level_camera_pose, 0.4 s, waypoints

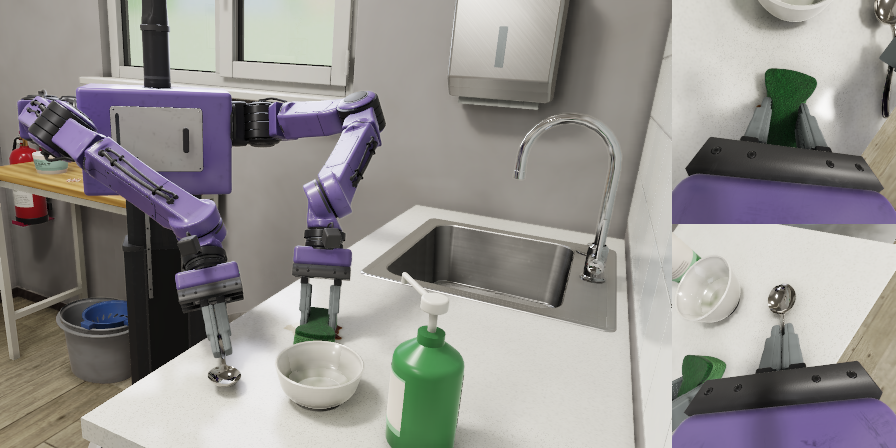R -147 411 713, 31 67 -67, -95 17 -27, 5. L -7 412 808, -2 90 -43, -100 0 6, 35. Camera 1348, 2 29 96, 100 -5 0
R463603428531567433405517473005 L498603452498590457400500506035

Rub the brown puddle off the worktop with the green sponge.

R464603428531567433405517473000 L504604458498590457400501506034
